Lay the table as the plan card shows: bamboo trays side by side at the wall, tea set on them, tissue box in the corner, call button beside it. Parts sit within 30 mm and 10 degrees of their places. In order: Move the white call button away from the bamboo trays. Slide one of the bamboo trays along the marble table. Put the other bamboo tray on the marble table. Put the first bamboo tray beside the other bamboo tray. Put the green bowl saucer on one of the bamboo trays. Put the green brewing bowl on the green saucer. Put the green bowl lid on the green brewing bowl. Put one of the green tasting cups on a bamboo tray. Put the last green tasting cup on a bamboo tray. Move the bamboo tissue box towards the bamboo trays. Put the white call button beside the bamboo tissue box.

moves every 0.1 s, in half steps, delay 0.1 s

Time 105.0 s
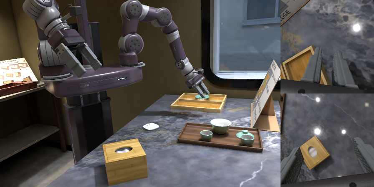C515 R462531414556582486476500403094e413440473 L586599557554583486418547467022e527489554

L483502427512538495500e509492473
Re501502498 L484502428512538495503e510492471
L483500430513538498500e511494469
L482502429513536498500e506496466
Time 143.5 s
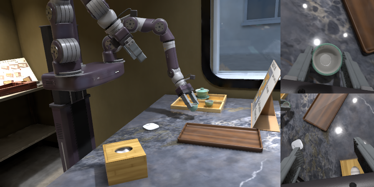C515 R497531470555582516527500404094e425441498 L569613563541580456427499432052e528500590

L500498618503484499500
L499496620501484498500
L497496619500482500500
L498496617502482501500
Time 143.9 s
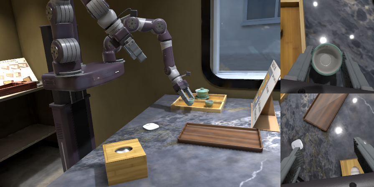C515 R497531470555582516527500404094e425441498 L569612591546580462437500422052e526499607

L499496616502484501500
L498498606500486500500
L497498591500488500500
L497498568502490501500
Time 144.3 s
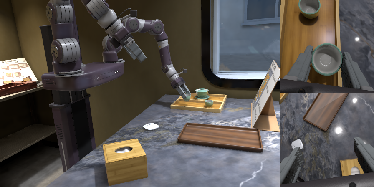C515 R497531470555582515527500404094e425441498 L570612610549580466444499417052e523500622

L499496546502492501500
L498496522
hold
L497498501501500498500
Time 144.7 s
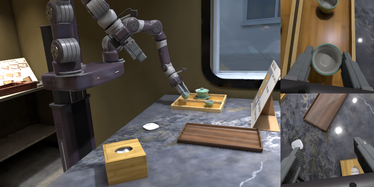C515 R497531470555582515527500404094e425441498 L570612616550580468447500415052e521500625

hold
L498498499
L498500499
L497514498
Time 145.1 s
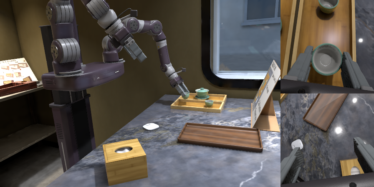C515 R497531470555582515527500404094e425441498 L570613616551580468447500415052e521500625

L494528499
L494534499
L494532499
L496526500
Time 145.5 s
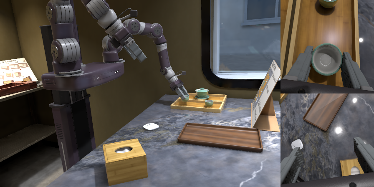C515 R497531470555582515527500404094e425441498 L569620616550580468446500416052e522506626

L496520500
L498514499
L498512499
L498506499
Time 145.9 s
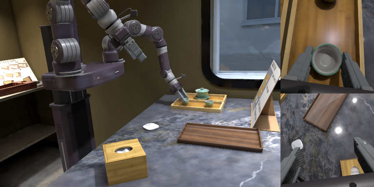C515 R497531470555582515527500404094e425441498 L569623616551580468446500416052e523510626

L496502500500500500516
hold
L500500500
Le506500501
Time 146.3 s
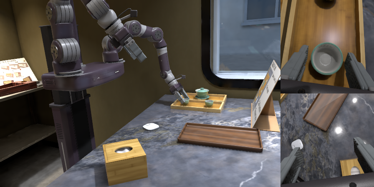C515 R497531470555582515527500404094e425441498 L569624616551580468446500416068e523511626

hold
hold
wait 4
L497496498
hold
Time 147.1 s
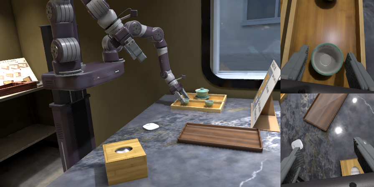C515 R497531470555582515527500404094e426441498 L569624616551580468446500416068e523511626

hold
hold
R488516493 L492478502
R480538486500500500493 L486458504
R469560477 L483446497500502500500
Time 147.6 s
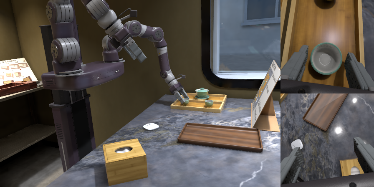C515 R496533469555582515527500404094e427441496 L568621616551580468447500415068e522506627

R461578472500502500495 L481442484500504500503
R457588467 L477432463500510500500
R457592467499502502495 L474422445500516500504
R457590467 L472416433499518502500
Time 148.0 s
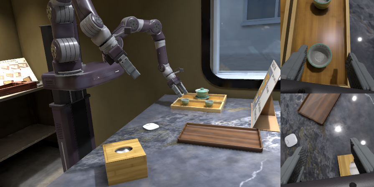C515 R488552463555582515526501403077e433447484 L563606610549580465441501419074e519493623

R455592469497502501496 L471412427499520502503
R455590469 L471412427499520502500
R455590469499500502495 L468410428500520500500
R455590469499500502500 L468410428499520502500
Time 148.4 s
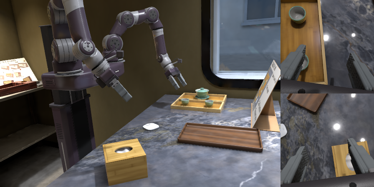C515 R479572457555582515526501403068e436460469 L557588595543581460431501427077e513475612

R457586470497502501497 L470412429499520502505
R462576473 L470412429499520502500
R469564477 L468410428499522502503
R477548484 L468410428499522502500
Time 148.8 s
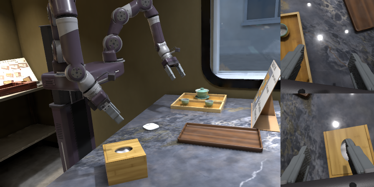C515 R472587452555582515525500403065e434474457 L552571582538581456423501436085e503459602

R483530490 L469412431499520502503
R490514494 L471412432499520502500
R497502498499502502500 L471412432499520502503
R499498502 L469412431499520502500
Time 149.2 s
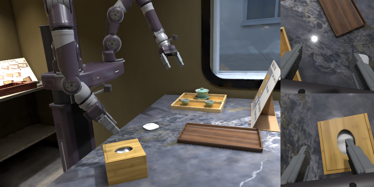C515 R469593450555582514525500403065e433477454 L545550566530582451414501449091e488447593

L470414433501520503500
L473420440501518503500
L477430449499516502503
L483448462499512502500
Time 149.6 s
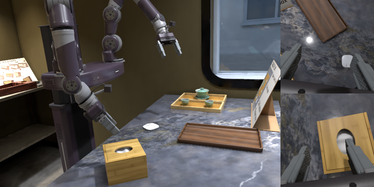C515 R469593450555583514524500403065e433477454 L540536554524582448409500459094e475441590

L487464474500508500500
L494480487
hold
hold
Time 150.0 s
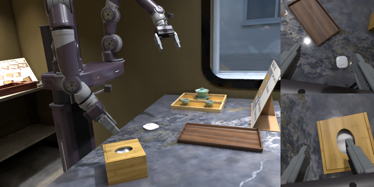C515 R469593450555583514524500403065e433477454 L538529549521582447407500463094e472440590

hold
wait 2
R498498503 L500500504
hold
hold
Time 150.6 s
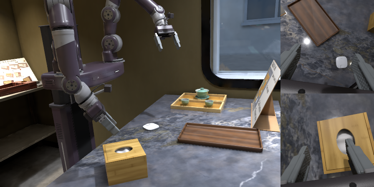C515 R469593450555583514524500403065e433477455 L538530549521582447407500463094e472440590

hold
R503520502
R508544502
R511558504
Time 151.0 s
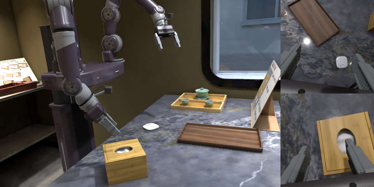C515 R470599451555583514524500403065e435482453 L538530549521582447407500463094e472440590

R511556504
R511546504
R510536503
R509530505
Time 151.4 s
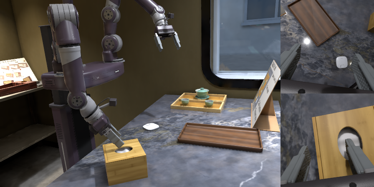C515 R473608451555583514525501403065e438492450 L538530549521582447407500463094e472440590

R507524504
R503514502
hold
R499498502
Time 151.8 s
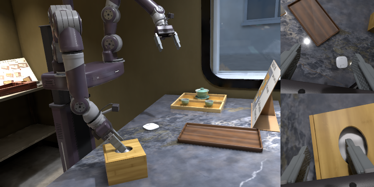C515 R474612451555583514524500403065e439495450 L538530549521582447407500463094e472440590

hold
hold
R499498502500500500460
R499498502500500500460
R499498502500500500460
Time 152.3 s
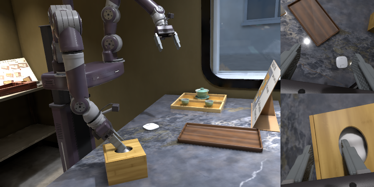C515 R474612451554583514525500403048e439495450 L538530549521582447407500463094e472440590

R499498502500500500490
R499498502500500500490
R499498502500500500490
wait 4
R499482502
R502464504
R516454516498498499500
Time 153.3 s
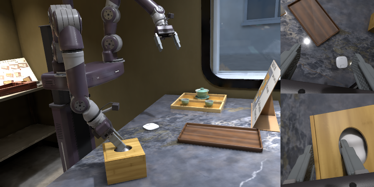C515 R474608451554583514524501403048e439492451 L538530549521582447407500463094e472440590

R534452534498496499500
R557466557498494499500
R576484572499492497500
R585494580501490498500 L501500503
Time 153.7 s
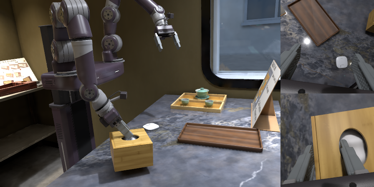C515 R485602462553583516528500404048e449486461 L538530549521582447407500463094e472440590

R585494580501490498500
R585492580499490497500
R582492581499490497500
R583492579499490497500
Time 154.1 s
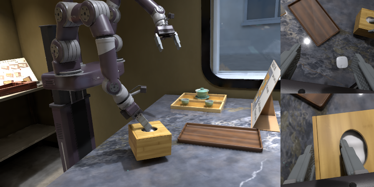C515 R506602480552583520535501406047e462486475 L538530549521582447407500463094e472440590

R583494579499492497500
R585494580499492497500
R586492579499490497500
R584492578501490498500
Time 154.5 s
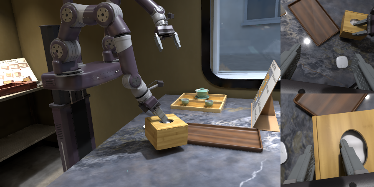C515 R524602496550583523541500409047e473488488 L538530549521582447407500463094e472440590

R584492578501492498500
R584492578499492497500
R583492579499490497500
R583492579499490497500
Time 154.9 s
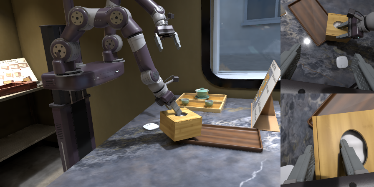C515 R542601512548583527547501412047e482491499 L538530550521582447407500463094e472440590

R583492576499492497500
R585492576499492497500
R584492575499490497500
R576492568499492497500
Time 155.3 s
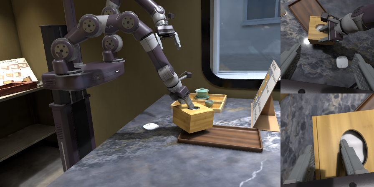C515 R558601526547583529552501415047e490496509 L539530550521582447407500463094e472440590

R564492556499494497500
R548492540499496497500
R534494525499496497500
R519494511
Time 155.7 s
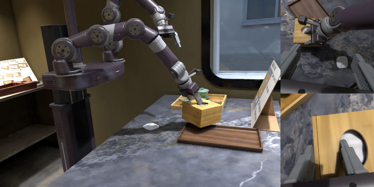C515 R570600536546583531556500417047e493503515 L539530550521582447407500463094e472440590

hold
hold
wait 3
R497496498
hold
